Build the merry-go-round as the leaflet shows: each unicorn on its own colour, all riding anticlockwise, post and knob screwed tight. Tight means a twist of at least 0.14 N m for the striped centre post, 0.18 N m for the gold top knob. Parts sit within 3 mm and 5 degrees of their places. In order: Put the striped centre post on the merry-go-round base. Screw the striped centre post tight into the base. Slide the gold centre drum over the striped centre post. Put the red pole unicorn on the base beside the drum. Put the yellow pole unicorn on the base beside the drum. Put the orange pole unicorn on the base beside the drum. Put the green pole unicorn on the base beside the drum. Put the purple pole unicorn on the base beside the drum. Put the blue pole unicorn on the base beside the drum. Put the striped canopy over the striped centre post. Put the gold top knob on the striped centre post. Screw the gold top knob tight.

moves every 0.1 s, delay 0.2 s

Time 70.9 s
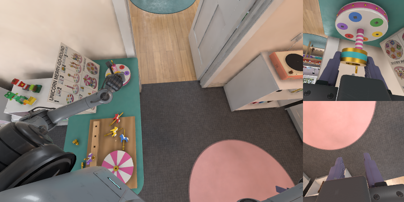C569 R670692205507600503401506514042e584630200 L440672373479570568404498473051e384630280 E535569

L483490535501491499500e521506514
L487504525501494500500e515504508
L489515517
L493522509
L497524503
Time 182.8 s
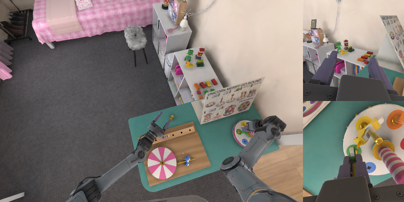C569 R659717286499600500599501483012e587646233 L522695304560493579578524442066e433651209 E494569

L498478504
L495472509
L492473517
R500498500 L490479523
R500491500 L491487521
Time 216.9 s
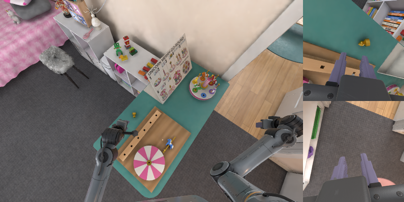C569 R660684287521597516597482481030e577649227 L464691288509592539533460585037e431647180 E494569

L552500481494531512500
L555500480493533512500
L556501478494536511500
L550503478495539511500
L545507477495541510500
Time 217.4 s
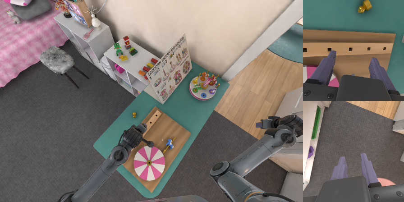C569 R660684287521597516597482481030e577649227 L488691279506596527578478559070e422649202 E494569

L542509476495543509500
L540510475495544508500
L538510476495544508500
L536510477495542506500
L533509479495539505500
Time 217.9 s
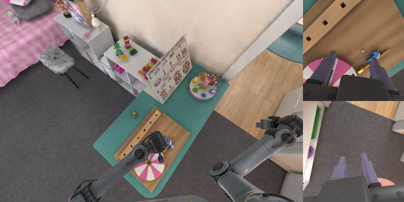C569 R660684287521597516597482481030e577649227 L514697265504599513597499476070e438651207 E494569

L525507483497530503500
L516504489498519501500
L507502495499509501500
hold
hold
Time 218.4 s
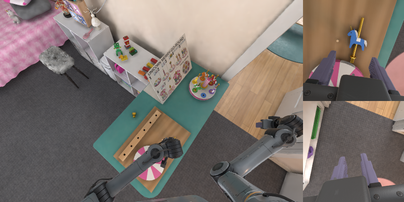C569 R660684287521597516597482481030e577649227 L525700257503600506575502434070e448651207 E494569

hold
hold
hold
L501505501499500500495
L502511501
L504519502
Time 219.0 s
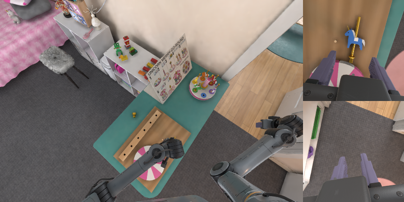C569 R660685287521597516597482481030e577649227 L526700257502600506575502434070e449651208 E494569

L505525502500499499500
L505527502
L504525502
L502520501499500500500
L501515501
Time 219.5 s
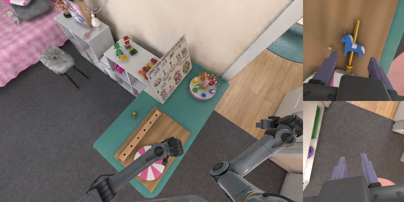C569 R660685287521597516597482481030e577649227 L528712258503600505575501434065e448650213 E494569

L501510500
L500506500
L500503500
hold
hold
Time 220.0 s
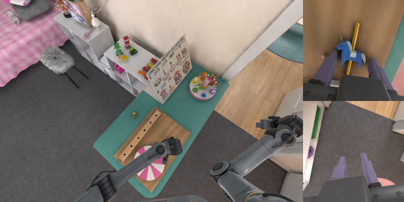C569 R660685287521597516597482481030e577649227 L528719259503600504575501434065e449650215 E494569

L500500500500500500460
L500500500500500500460
L500500500500500500460
L500500500500500500460
L500500500500500500460
L500500500500500500490
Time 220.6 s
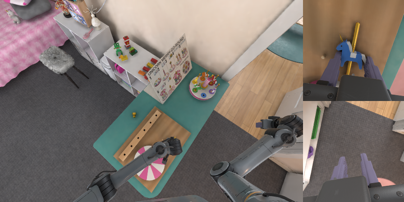C569 R660685287521597516597482481030e577649227 L528719259503600504575501434048e449650215 E494569

L500500500500500500490
L500500500500500500490
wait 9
R493499503501504501510 L499494499
R483498506504509503500 L499488499501500499500
R469496511507516505500 L498481502502501498500
R458494516508522507500 L498476507503503496500
R452493519509526508500 L500478522506505490500
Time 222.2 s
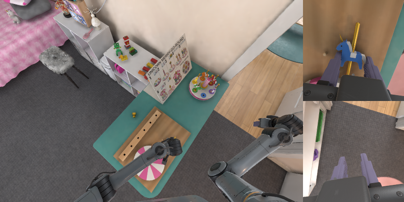C569 R650683291518596519592490463040e572650226 L528712259505600506575500433048e447650213 E494569

R449493520510527509500 L503482538509508485500e483500509
R447493520510528510500 L503485549512510481500
R447492521510528511500 L504487554515510479500
R447492520510528512500 L505487555516510479500
R447492520509527513500 L505486554517510479500
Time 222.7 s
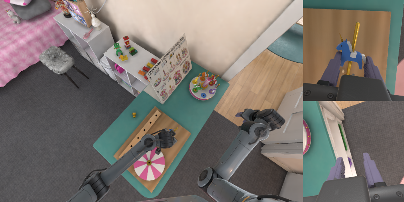C569 R625679300514595527565512425040e561651219 L529704279534592521563495423048e437650218 E494569

R448492520508527514500 L505485550518509479500
R448491520506527515500 L505484545519508481500
R448489519503527516500 L505483541520506482500
R449487519501526517500 L506482538521505482500
R449487519499526517500 L505482536521504483500
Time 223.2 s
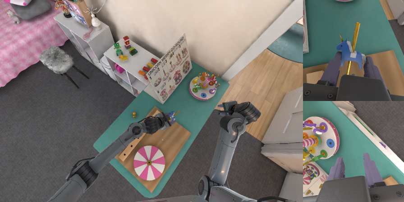C569 R592674312504594534507533406040e564651214 L532694308570559541548505412048e427647227 E494569

R448486519498526517500 L504482536521503484500
R448485519497526517500 L504481536521502484500
R448485519496526518500 L504481535521502484500
R448485519494526517500 L503482534521501485500
R448485520494526517500 L502483531519500486500
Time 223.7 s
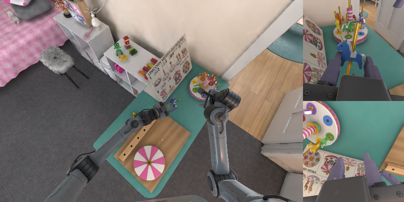C569 R563666321489595530451521415040e572650225 L534684327584516552548525416048e431645234 E494569

R451486518493525516500 L502487522514499489500
R455487516493522514500 L501492513509499493500
R467490512495516510500 L500497506
R479494507497511507500 L500499502501500499500
R490497503498505503500
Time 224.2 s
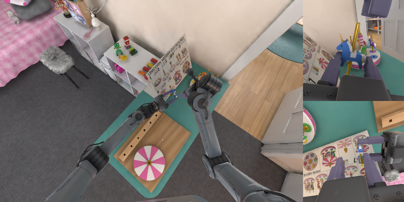C569 R541660330478594525420497440040e567648241 L535679336584494554552534422048e440642242 E494569

hold
R500500501500500500500
hold
hold
hold
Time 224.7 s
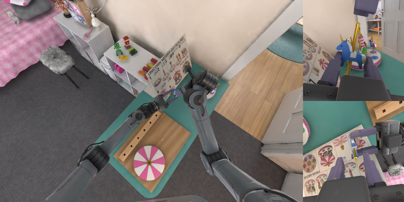C569 R539659330477594525418495443040e566647243 L535679336584494554552534422048e440642242 E494569

R500504501
R498510502
R495519504501500499500
R493525506
R492528507501500499500
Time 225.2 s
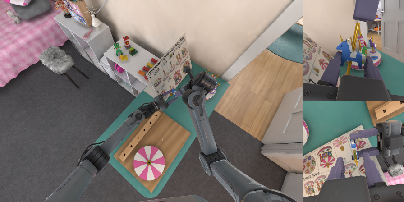C569 R538664331477594525418496443040e563648241 L535679336584494554552534422048e440642242 E494569

R493527507
R495521505
R497513503500500499500
R499506501
hold
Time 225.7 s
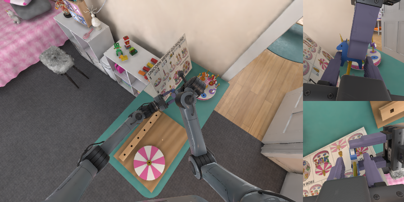C569 R535676334478594526418497443040e552648239 L535679336584494554552534422048e440642242 E494569

R500500500
R500500500500500500460
hold
hold
hold
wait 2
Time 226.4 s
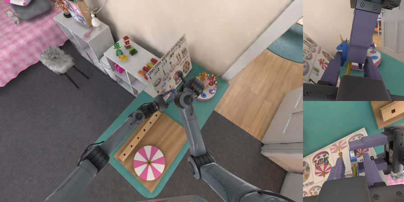C569 R535676334479594526418497443019e552648238 L535679336584494554552534422048e440642242 E494569

hold
hold
hold
hold
L500500500500500500518
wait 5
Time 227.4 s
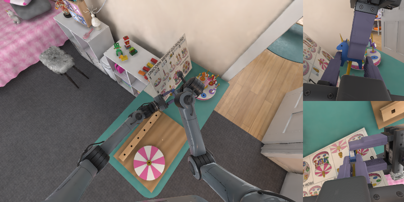C569 R535676334479594526418497443012e552648238 L535679336584494554552534422059e440642242 E494569

hold
hold
R503498501 L497500498
R510493503501499499500 L493500495
R521491503502494497500 L486501491
R533491502504485494500 L479502487
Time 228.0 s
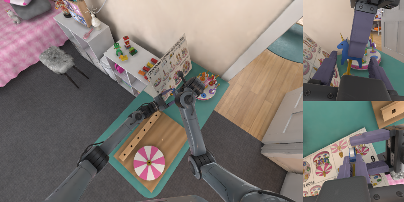C569 R538675335479594526419499441012e554648239 L533679334584494554552534422066e438642241 E494569

R542496500506475490500 L479502487
R547503496507467485500 L484502489
R549507494508462483500 L491500494
R549508494507460482500
R548508494506460482500
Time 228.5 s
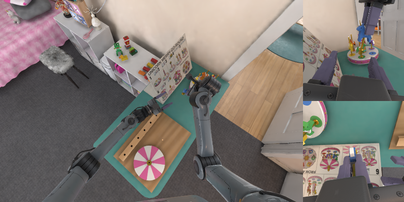C569 R562675334486595528466523409012e558649236 L525680329584494554552534422066e429644235 E494569

R549508494506460482500
R549508493505459482500 L500500500
R548508494503459481500
R548508494502460480500
R549507494502460480500
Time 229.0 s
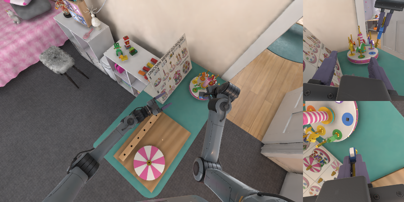C569 R589679331497595530548528417012e558650232 L524680329584494554552534422066e429644235 E494569

R547508494500460481500
R543508496499460482500
R533507500497460483500
R517507505494460485500
R503507510492459488500
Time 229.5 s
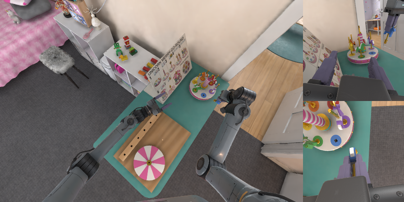C569 R610683329505595531595505469012e563649235 L524680329584494554552534422066e429644235 E494569

R494506514490459490500
R489506515490459492500
R488506516490458493500
R487506516490458495500
R487506516490458496500
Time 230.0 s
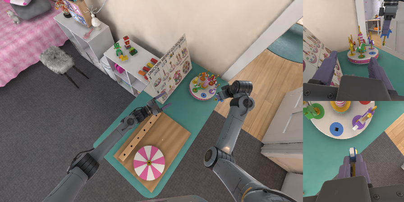C569 R606688337504599516583488555012e572646245 L524680329584494554552534422066e429644235 E494569

R488506516491458498500
R488506515492458499500
R486506515493462500500
R484507515494470500500
R484506513497481500500
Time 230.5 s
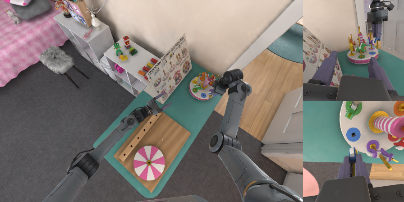C569 R600691344501600503527497596012e577638260 L524680329584494554552534422066e429644235 E494569

R487505508499492501500
R492503504500498501500
hold
R499500501
hold
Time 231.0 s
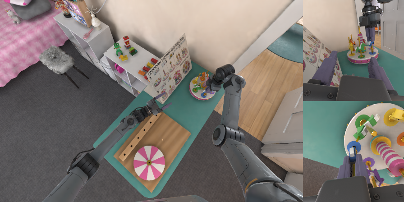C569 R594693348500600500509500600012e578635265 L524680329584494554552534422066e429644235 E494569

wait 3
R500501500
R499502500500499500500
R499503500
R500504500
R500505500
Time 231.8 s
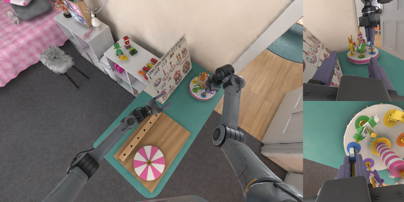C569 R594694349500600500508500600012e578635265 L524680329584494554552534422066e429644235 E494569

R500505500
R500505500
R500504500
R500505500
R500505500
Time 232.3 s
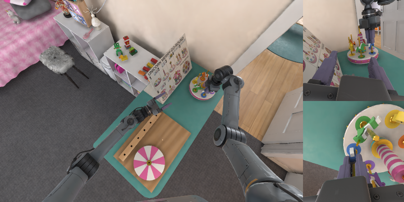C569 R594696349500600500508500600012e579634264 L524680329584494554552534422066e429644235 E494569

R500505500
R500505500
R500505500
R500500500
hold
